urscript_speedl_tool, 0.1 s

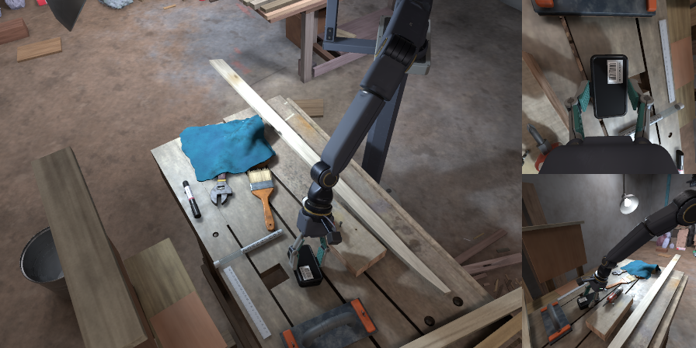R 58 904 467, -18 85 -49, -91 -34 -24, 61. Camera 940, -5 77 64, 100 6 0

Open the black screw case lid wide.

speedl(in_tool([0.007, 0.008, -0.015, 0.24, 0.02, 0.11]), a=5)
rq_move(122)
